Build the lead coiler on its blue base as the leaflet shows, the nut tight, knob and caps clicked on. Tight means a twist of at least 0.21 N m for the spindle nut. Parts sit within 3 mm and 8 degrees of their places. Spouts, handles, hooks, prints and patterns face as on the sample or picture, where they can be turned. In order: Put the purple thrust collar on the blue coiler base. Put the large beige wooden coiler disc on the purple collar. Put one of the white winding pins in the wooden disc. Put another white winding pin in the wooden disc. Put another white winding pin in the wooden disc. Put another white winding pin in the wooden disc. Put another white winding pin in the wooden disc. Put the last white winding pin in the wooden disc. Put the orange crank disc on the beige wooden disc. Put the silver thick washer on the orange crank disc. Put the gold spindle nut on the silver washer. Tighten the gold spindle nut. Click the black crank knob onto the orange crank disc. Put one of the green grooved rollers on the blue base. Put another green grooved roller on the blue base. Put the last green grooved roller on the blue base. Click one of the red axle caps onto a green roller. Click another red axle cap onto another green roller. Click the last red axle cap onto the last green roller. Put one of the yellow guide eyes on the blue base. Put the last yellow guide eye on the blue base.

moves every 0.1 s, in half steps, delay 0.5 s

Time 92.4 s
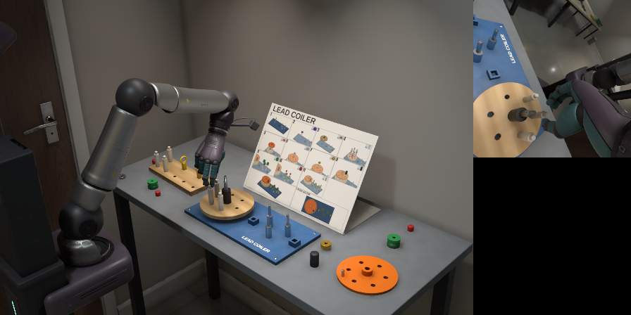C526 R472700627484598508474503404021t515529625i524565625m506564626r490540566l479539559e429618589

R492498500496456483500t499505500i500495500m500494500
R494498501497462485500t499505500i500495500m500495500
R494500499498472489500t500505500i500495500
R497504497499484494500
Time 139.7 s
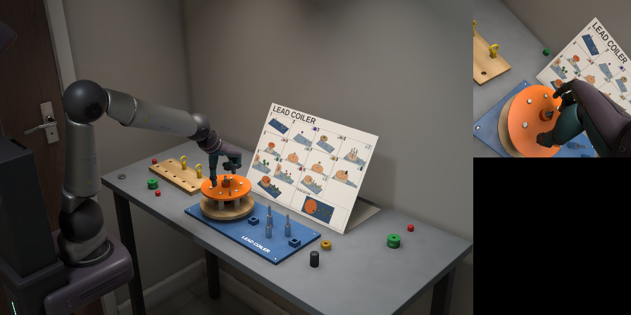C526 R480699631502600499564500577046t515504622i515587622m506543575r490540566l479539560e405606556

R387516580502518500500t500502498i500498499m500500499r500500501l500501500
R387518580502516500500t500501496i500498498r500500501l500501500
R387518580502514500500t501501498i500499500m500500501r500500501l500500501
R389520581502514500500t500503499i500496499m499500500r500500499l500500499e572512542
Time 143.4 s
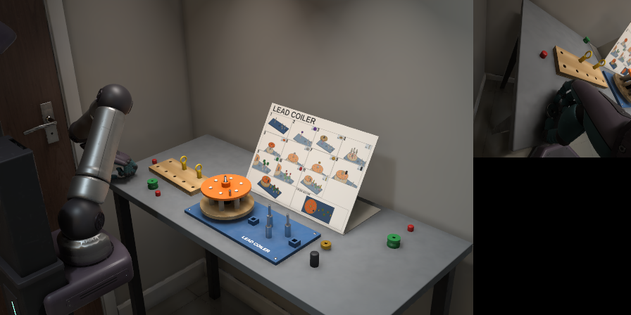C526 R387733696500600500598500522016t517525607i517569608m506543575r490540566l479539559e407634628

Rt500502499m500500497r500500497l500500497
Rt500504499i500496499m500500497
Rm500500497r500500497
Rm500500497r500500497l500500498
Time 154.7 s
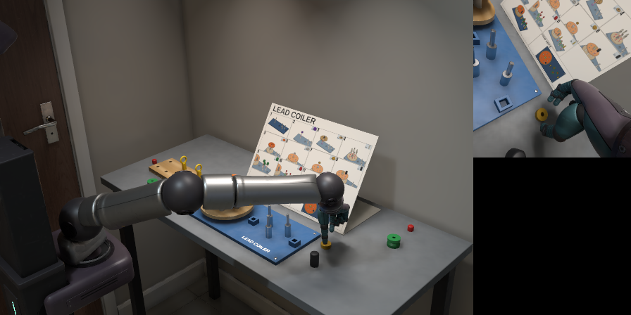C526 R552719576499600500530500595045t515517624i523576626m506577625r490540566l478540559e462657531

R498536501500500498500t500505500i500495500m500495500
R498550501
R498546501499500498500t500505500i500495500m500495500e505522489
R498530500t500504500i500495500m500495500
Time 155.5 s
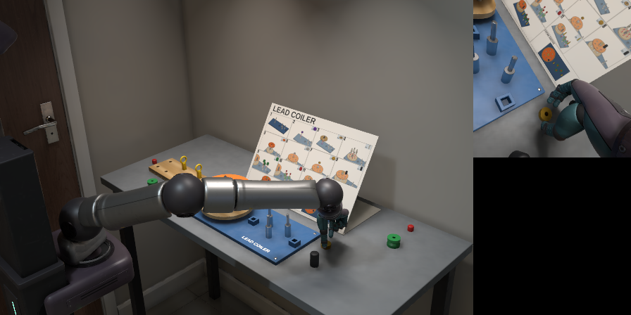C526 R552726577500600500530500595035t515522624i523571626m506572625r490540566l478540559e462659530

Rt500499500i500499500m500495500
Rt500505499i500498499m500499499
R498498500t501513497i499495498m500497498r500500498l501500498
Rt501518495i499493497m500495497r500500497
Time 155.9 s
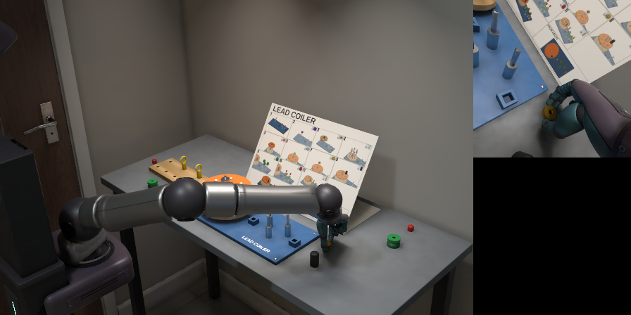C526 R552728577500600500530500595026t515525625i524565626m506566625r490540566l478540559e462660529

Rt501513497i499494498m500495498l501500497
Rt501513497i499493498m500494498r500500497
Ri499492498m500493498r500500497l501500498
R498488500t502513497l501500498
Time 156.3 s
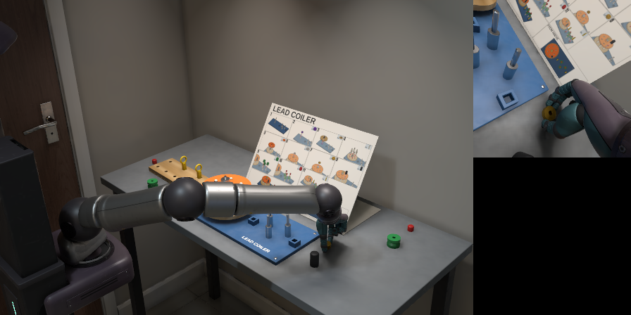C526 R552728577500600500530500595024t515526624i524565625m506565625r490540565l479540558e462660529

R498474500500498500500t502514496r500500497l500500498
R495456503500490500500l500500498
R490442506500476500500t502515496m500493497r500501497l500500498
R483432512500464500500t502516496i499491498l500501498
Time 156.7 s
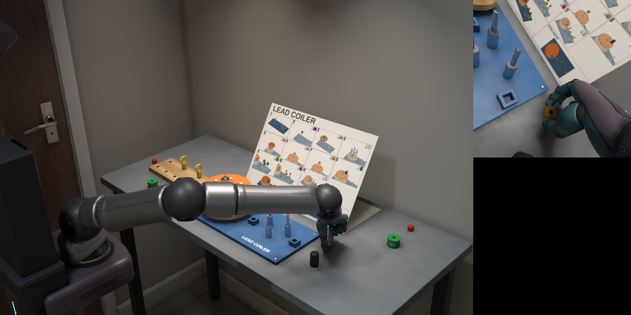C526 R552728577500600500530500595023t515527624i524564625m506565625r490540561l479540556e462660529

R473428520500456500500t502517495m500492496r500501498l500501498
R460428530500454500500m500492497r500501498
R450430538500454500500t502518495i498491497l500501499
R438432547500452500500r500501499
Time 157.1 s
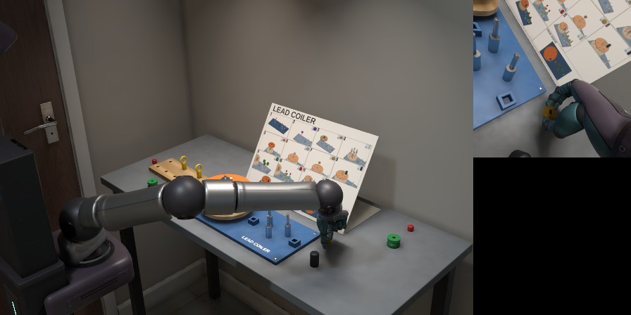C526 R551722577500600500525500597023t515527624i524565625m506565625r490540559l479540553e462659531

R425436557500452500500
R413442566500452502500
R403446574500454502500r499502499
R396454578500458502500
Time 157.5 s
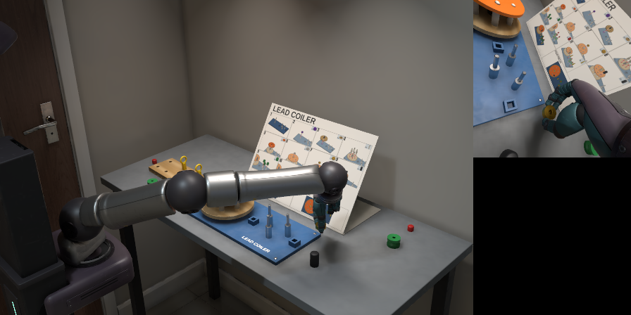C526 R546711581501600500500500600023t515527624i525564626m507564625r490541556l478541551e463657535

R393460582502460500500e473458500
R391464581502462500500
R391468581502464500500
R391468581500466502500
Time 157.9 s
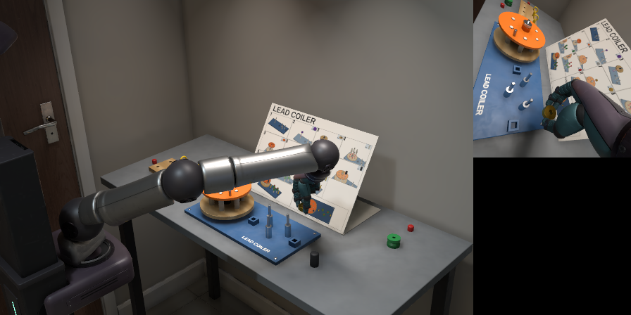C526 R533701591501600500473500596023t515527624i524564625m507564625r490542556l478541551e460650537

R390472583500468502500
R390474583500466502500
R390476583500462500500
R398480577500458500500
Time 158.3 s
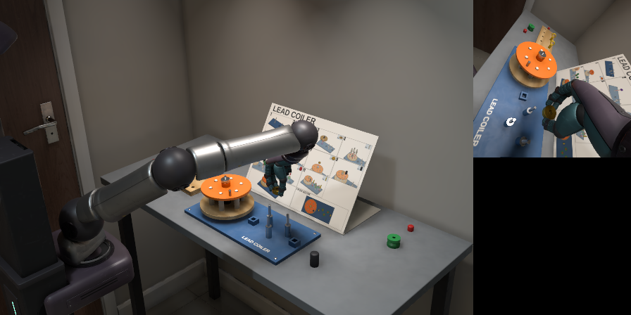C526 R513694606501600500450500586023t515527624i524564625m507564625r490543556l478542551e455642538

R408486567502454500500
R428496553501454502500e519508533
R448502539501454502500e525518533
R467512525500462500500e526522529
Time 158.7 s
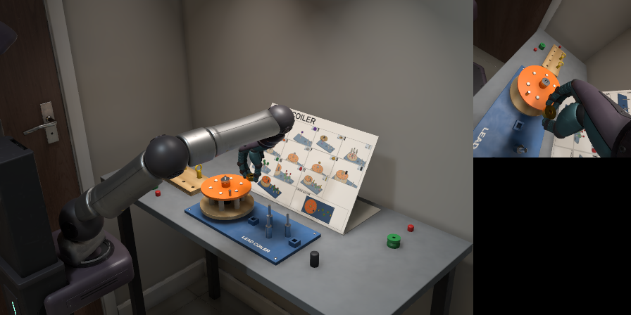C526 R495690620500600500433500574023t515527624i524564625m507564625r490543556l478542551e452636541

R483520512500474500500e520518519
R491522504500486500500
R496516499
hold
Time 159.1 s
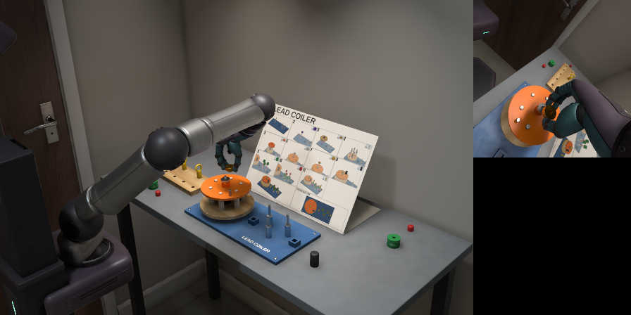C526 R483690629500600500416499554023t516527624i524564625m507564625r490543556l478542551e454636547

hold
hold
hold
hold
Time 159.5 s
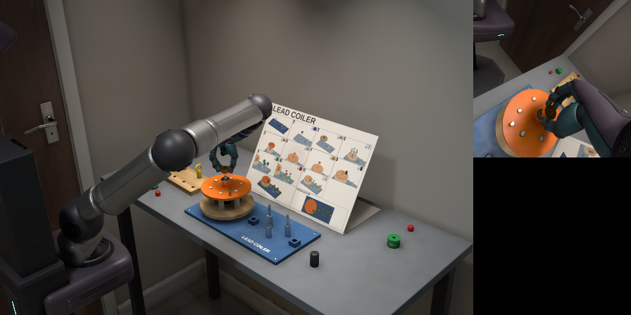C526 R482693630500600500412500547023t515527624i524564625m507564625r490543556l478542551e456638549

hold
R500500498
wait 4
R496502499t503521494i498489497m499490496
R497504497
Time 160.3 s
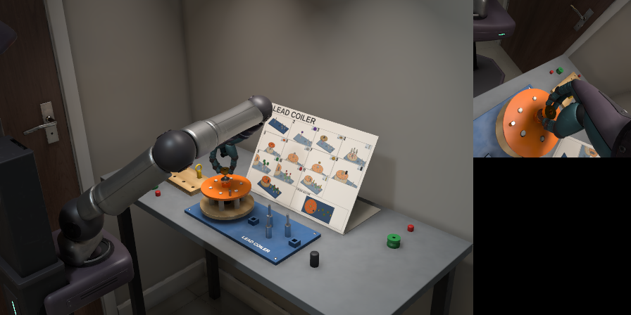C526 R482693629500600500412499547023t515527624i524564625m507564625r490543556l478542551e456639549

R497512497t503522493
R499516498i498488496
R498514500
R500510500
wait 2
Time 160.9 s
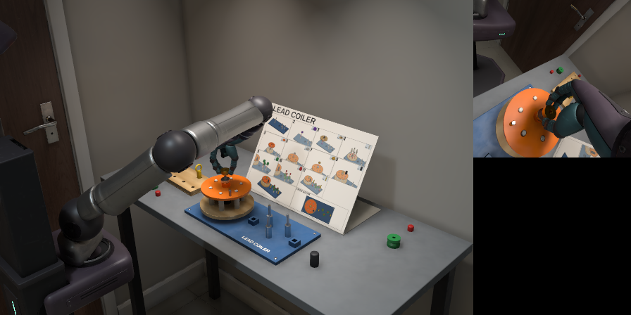C526 R482694629500600500412499547022t516527624i524565626m506564625r490543556l478542551e456639549

hold
R499500498500544500500t502520494
R498500500499588498500
R497500497499624498500
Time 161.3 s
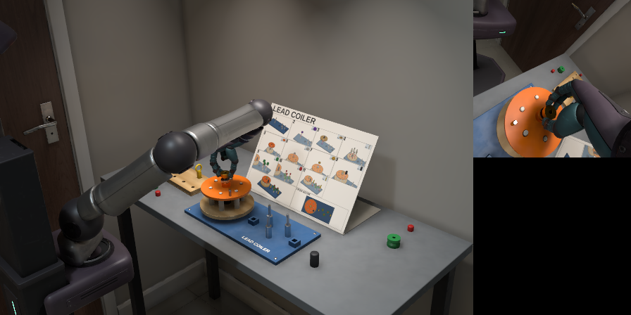C526 R482696629499600500412499547022t516528624i524565625m506564625r490543556l478542551e457639549

R498500500500636498500
R499500498500640500500
R499500498502642500500
R499502498500642500500
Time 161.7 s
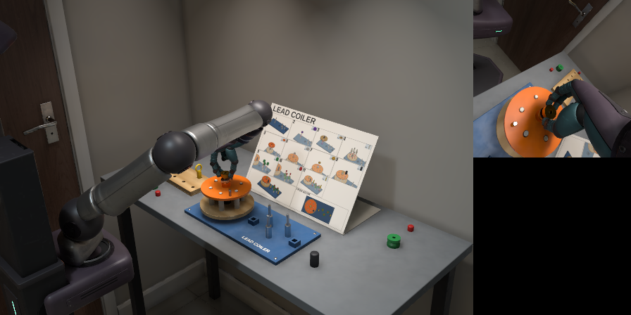C526 R482696629500600500428500569022t516527624i524565625m506564625r490543556l478542551e453636545

R499502498500640498500
R499502498500624498500
R499502498500608498500
R499502498500594498500
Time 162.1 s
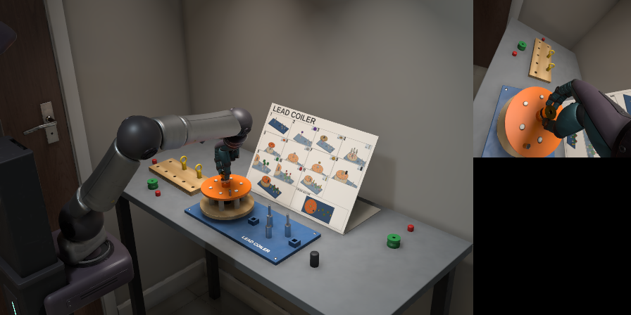C526 R482696630500600499488501599022t516527624i524564625m506564625r490543556l478542551e432620540

R499500498500586498500
R497500497500582498500
R499500498500578500500
R499502498500578500500
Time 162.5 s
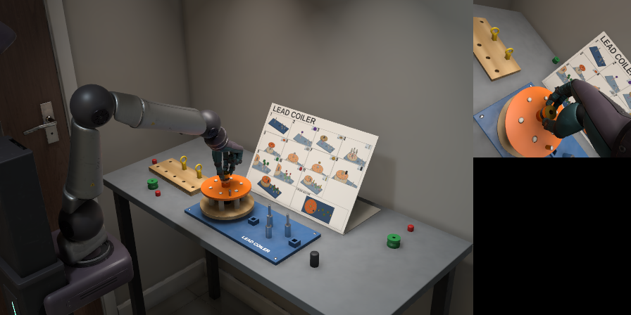C526 R482697630499600499562501578022t516527624i524564625m506564625r490543556l478542551e407607555

R499502498500586500500e505502530
R499500498500594498500
R499500498499606498500
R499500498499622498500
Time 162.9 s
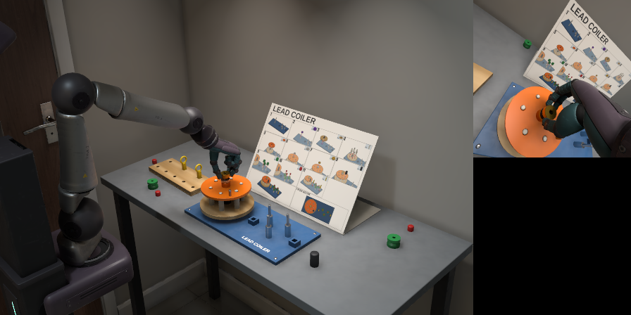C526 R482696630499600499588501547022t515527624i524564625m506564625r490543556l478542551e398605564

R499500498499632498500
R499500498498638500500
R499500498498640500500
R499500498498642500500
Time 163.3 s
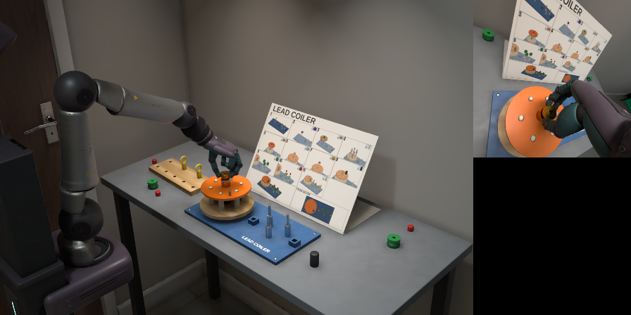C526 R482696630499600500600501491022t515527624i524564625m506564625r490543556l478542551e401606569

R499500498498642500500
R498500500498642500500t502520494i498489497m500491497e583556569
R498500500500624502500
R498500500500584502500
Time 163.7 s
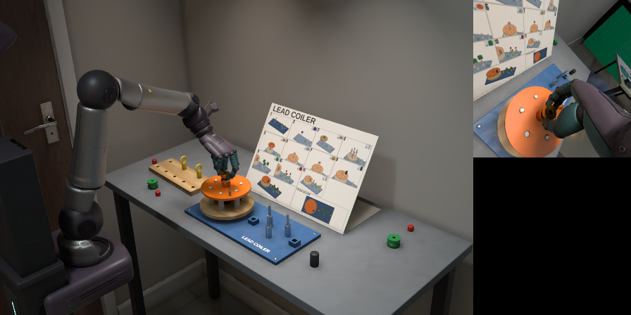C526 R482696629499600501565501424022t515527624i524564625m506564625r490543555l478542551e414610580

hold
hold
hold
hold
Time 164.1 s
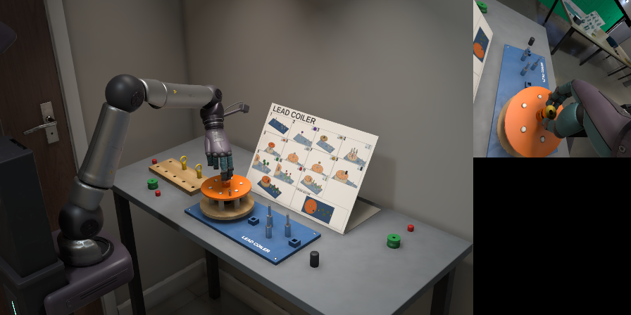C526 R482697629500600500501500400022t515527624i524564625m506565625r490543555l478542551e426618591

R499500498500498500500t502512497i499493498m500494498
R499498498500490500500t500502500i500499500m500499500
R499498498500452500500t500498500i500502500m500502500
R499500498500412500500t500497500i500504500m500504500
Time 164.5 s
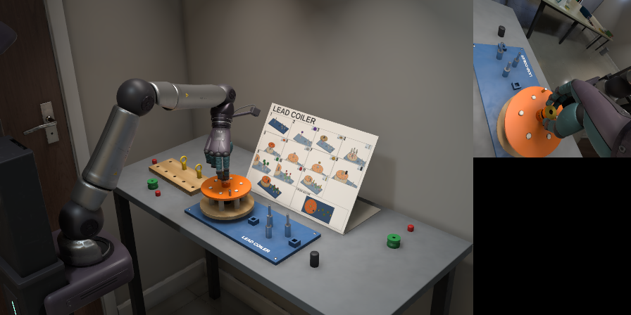C526 R482697629500600500483500401022t515527624i524564625m506565625r490543555l478542551e429620593

R499500498500380500500t500496500i500504500m500505500
R499498498500366498500m500503500
R499496498500362498500t500499500i500502500m500502500r500499502l500499501e422452422
R499496498500360498500r500498506l500499503
R499498498500362500500r500498504
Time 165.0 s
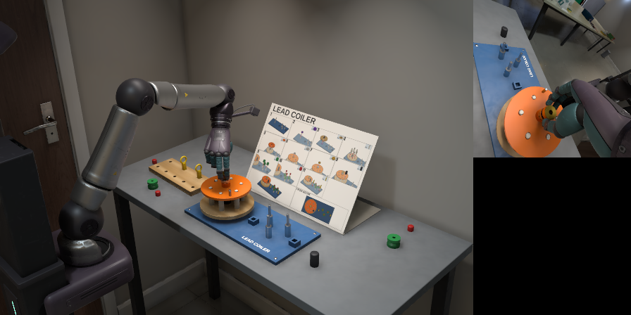C526 R482697629499600500505500400027t515525624i524567626m506567625r490543555l478542551e426618591

R499498498500364500500r501497504l501499506
R499498498500374500500r501498504l501500504
R499498498502384499500
R499498498502396499500r500500502l500500502
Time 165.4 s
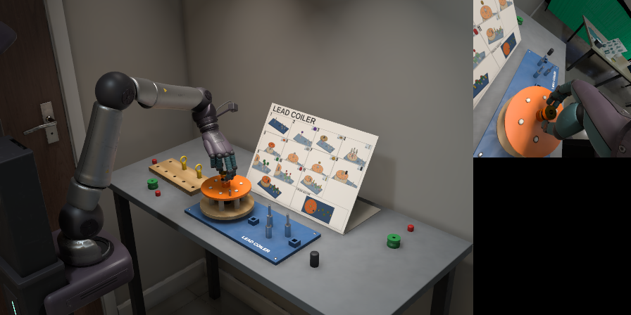C526 R482697629499600500566501425033t515522625i524570626m506570625r490543557l478541552e414610580

R500498498502408499500r500500502e474496469
R502496499502416499500
R505498497502422499500e512500468
R503498497502422499500r499501501l501499501
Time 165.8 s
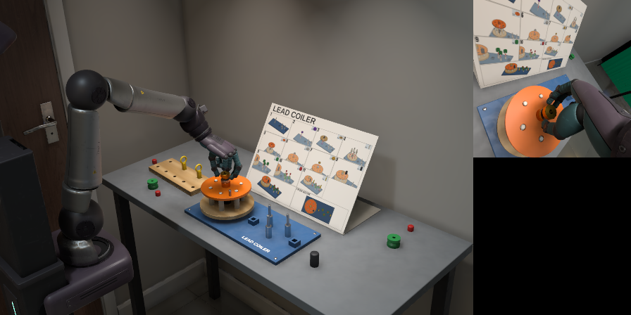C526 R482697630498600499600502499033t515523624i524570626m506570625r491539563l479540557e401606569

R503498497502420499500
R502498499502418500500e558512444
R500496498502410500500
R500496500502394500500
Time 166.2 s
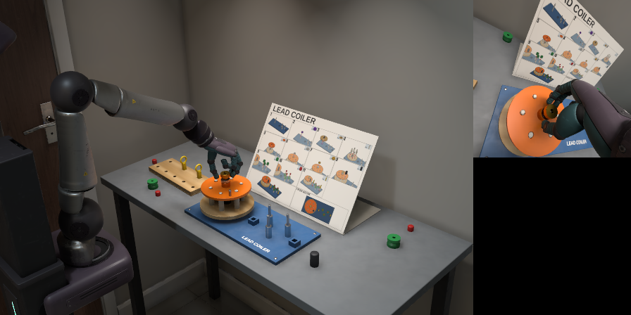C526 R482697630499600499588501548033t515523624i524570626m506570625r491539565l478540559e398605564

R500496498502378499500
R500498498502366499500
R501500496502362499500
R500500498500360500500
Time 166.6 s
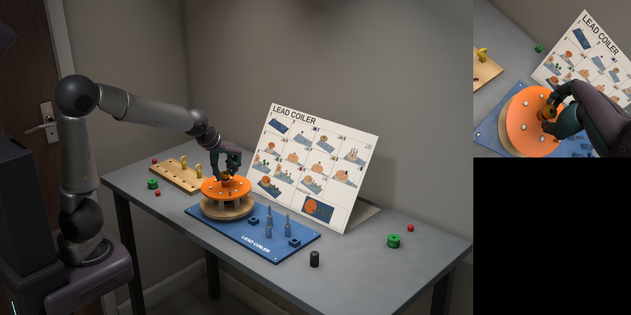C526 R482697630499600499557501582033t515523624i524570626m506570625r490540566l479539560e406607556

R500502498500362500500t500505500i500494500m500495500
R500502500498362500500
R499502498498378500500t500505500i500494500m500495500
R498500500498416501500t500501500i500498500m500494500
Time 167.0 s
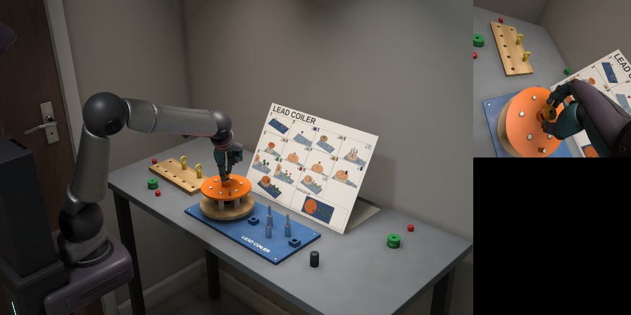C526 R482696630500600500488500599033t515523624i524570626m506570625r490540566l479539560e430618542

R498500500498472501500t500506499i499495499m500497499l500500499
R498500500498542500500t501514496i499492497m500494497r500500497l500500498
R499500498498594500500t501517495i498491497l501500497
R497500497500626500500t501514496i499492498r500500497
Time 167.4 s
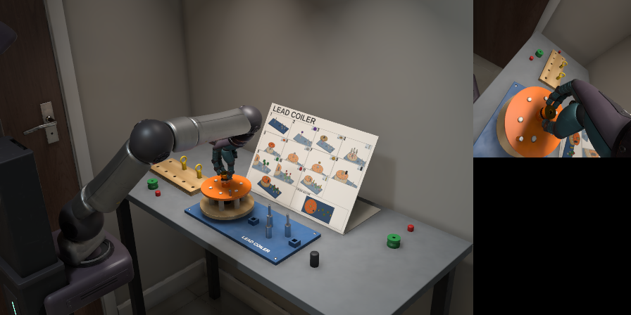C526 R482696629501600501428500569026t515526625i524567626m506567626r490540566l479539560e451634546

R498498500500638500500t502515496i498491498m500493498r500500497l501501497
R498498500500642500500t503517495i499490497m500492497
R498500500500642498500t504519494m500491496r500500497l500500498
R498500500500642498500i498490497r500501497l500500498
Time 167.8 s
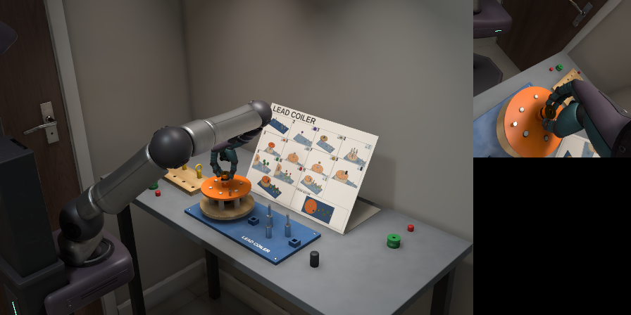C526 R482697629501600500425501566023t515528624i524565625m506565625r490540564l479539558e450633546

R499500498500636498500l500500498
R499500498500618498500r500501497l500501498
R499500498500600498500
R499500498500588498500
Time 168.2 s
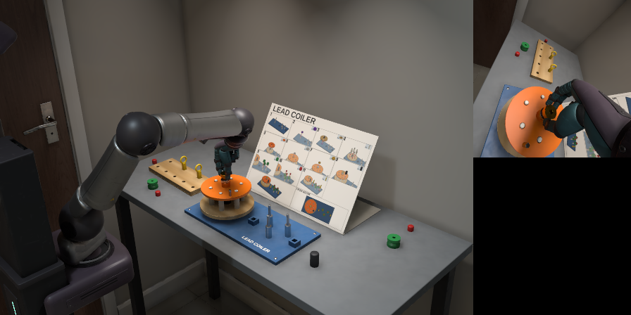C526 R482697629500600499494501600022t514527624i524564625m506565625r490540561l479540555e428617543

R499498498500584498500r500501499l500501498
R499498498500580498500
R498498500500578498500
R498498500500580498500t504519494r500501499e491498529
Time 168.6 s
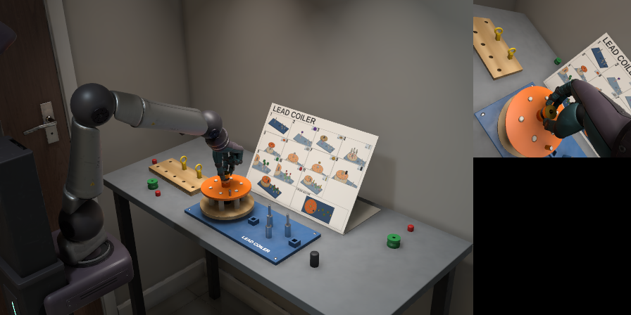C526 R482697629499600499554501584022t514528624i524565625m506565625r490541558l478540553e406606558

R498500500500588498500
R499498498500596498500
R500498498500608498500
R500498498499622498500
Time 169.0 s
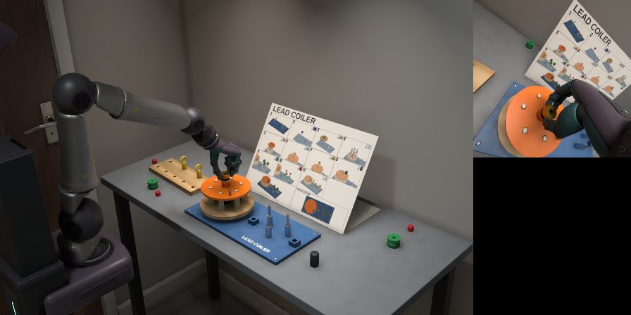C526 R482697629499600499586501550022t515528624i524565626m506565625r490542557l478541551e398605564

R500498500499632498500
R500498500498638500500
R500498498498640500500
R500498498498642500500
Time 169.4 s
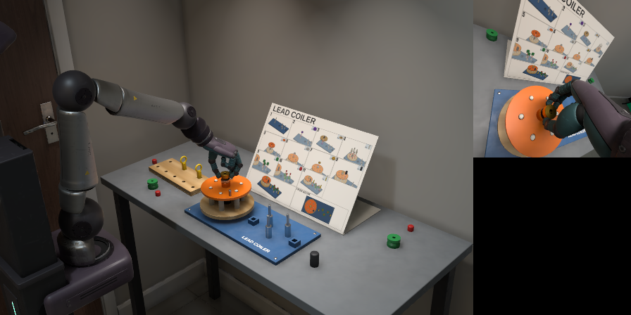C526 R482697629499600500600501503022t515528624i524565626m506565625r490542556l478541551e401605569

R500498498498642500500
R499498498498640500500
R499498498500616502500e565548548
R499498498500574502500
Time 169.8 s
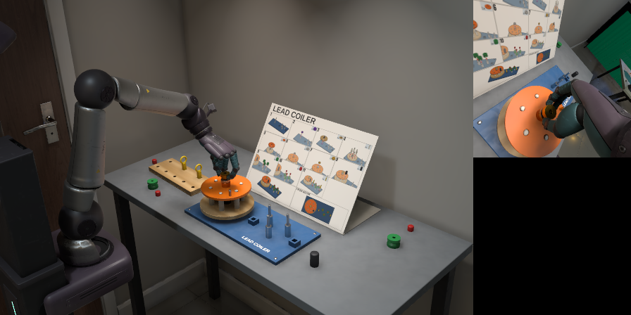C526 R482697629499600501576501435022t515528624i524565626m506565625r490542556l478541551e414610581

hold
hold
R500498498
Rm499493498r499501500
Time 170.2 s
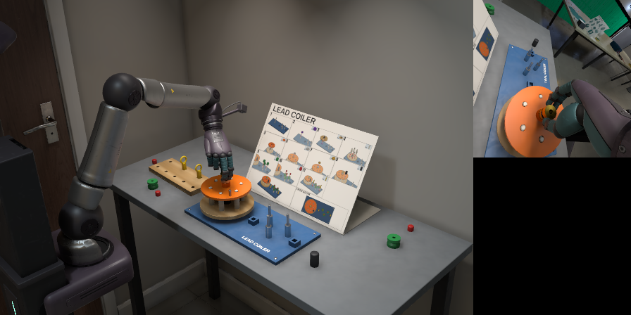C526 R482697630500600500498500400022t515528624i524565626m506565625r490542556l478541551e426618593

Rt502515496i499492497m500494498
R500498498500498500500t501505499i500497499m500498499r500501500
R499498498500490500500t500499500i500501500m501501500r501499500
R499498498500452500500t500497500i500503500m500503500
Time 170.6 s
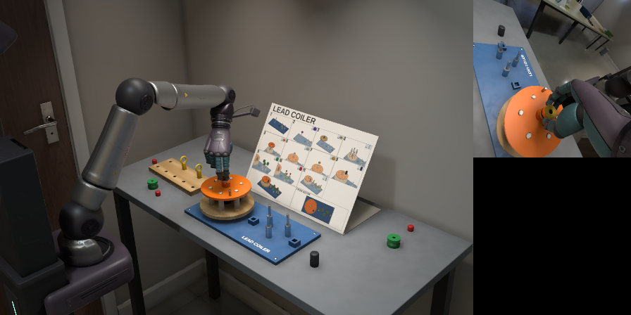C526 R482697630500600500483500401022t515528624i524565626m506565625r490543556l478541551e428620594

R500498498500412500500t500496500i500504500m500504500
R499498498500378500500i500503500
R499498498500366500500t500499500i500503500m500501500
R499498498500362500500m500501500r500498503l500499503e422452420
R499498498500362498500r499499506l501497504
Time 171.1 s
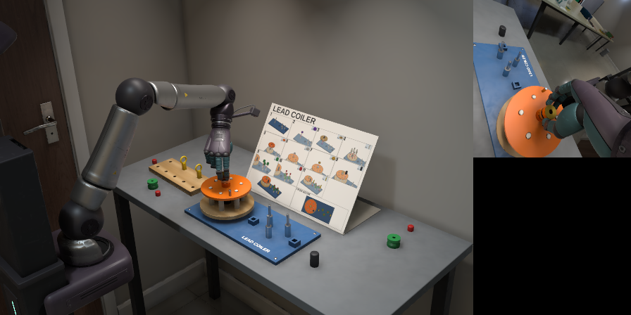C526 R482697629499600500497500400027t515525624i524567626m506567625r491542556l478541551e427619593

R499498498500362498500r499499505l501498506
R499498498500364498500l500499503
R499498498500372500500r500500502l500500502
R499500498502384500500r500500502l500500502
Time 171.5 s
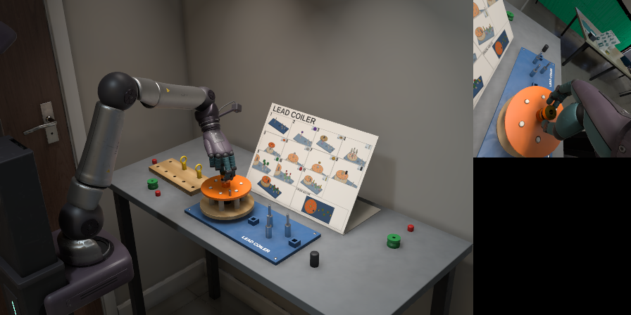C526 R482697629499600500558500419032t515523624i524570625m506569625r491541557l478541551e416611584

R499498498502396500500r500500502e458492459
R500498498502408499500r500500502
R501498496502416499500r500500502l501500502e495498468
R502498499502422499500r500500502
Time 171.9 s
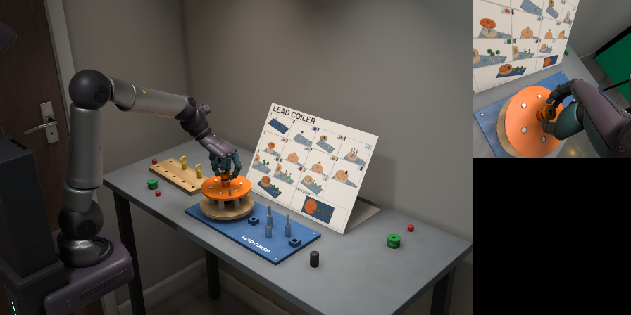C526 R482697629499600499600501492032t515523624i524571625m506570625r490540562l478539556e403606571

R503498497502422500500e530504458
R502498499502418500500
R502498499502416500500
R500496498502408499500
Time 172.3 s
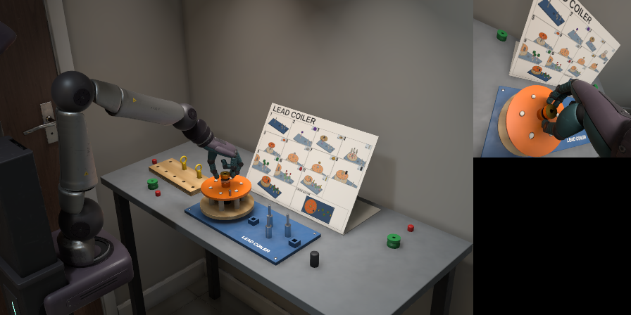C526 R482697630499600499592501538032t515523624i524571625m506570625r490540564l478539558e398605566

R500496500502392499500
R500496498502374500500
R500498498502364500500
R501498496502362500500
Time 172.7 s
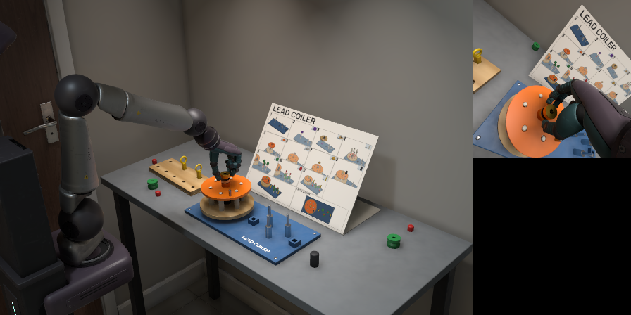C526 R482697629499600499562502579032t515523624i524571625m506570625r490540566l479539559e404606558

R500502498502362500500
R499502498500362500500t500504500i500495500m500496500
R500502498498360500500
R499502498498380500500t500504500i500494500m500496500
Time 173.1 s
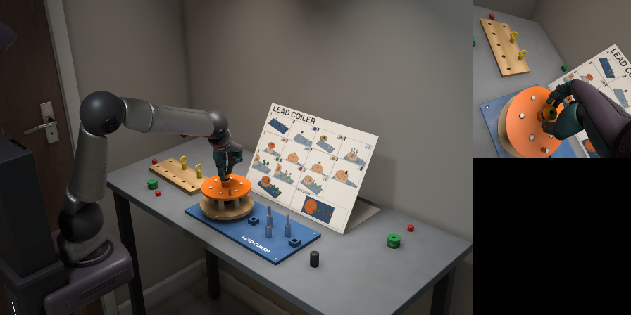C526 R482696630500600499496501600032t515523624i524571625m506570625r490540566l479539559e425616543

R498502500498420501500t500499500i500494500
R498502500498480501500t500505499i499497499m500498499
R498500500498548500500t501513497i498494498m500495498r500500497l500500498
R499500498498598500500t501521494i498492497m500492497
